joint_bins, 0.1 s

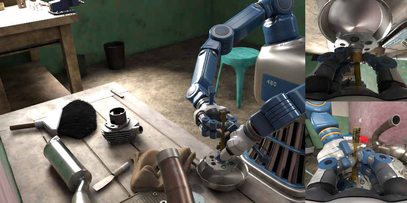R joints 9 101 49 43 45 35 -44, 681 187 175, 40 92 0, 92 -40 0, 0, tips 0 -13 108, 15 9 113, -15 10 112. L joints 36 86 65 43 -50 60 -162, 681 203 101, 27 -59 -76, 91 42 0, 16, tips 0 23 115, 15 -17 117, -15 -15 117. Torso joints 8. Camera 1212 746 649, -44 -78 -44, -85 53 -8

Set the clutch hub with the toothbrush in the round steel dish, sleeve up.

126 133 127 121 127 132 128 1 128 128 128 128 128 128 128 128 128 128 132 127 124 128 127 124 3 128 128 128 128 128 128 128 128 128 128
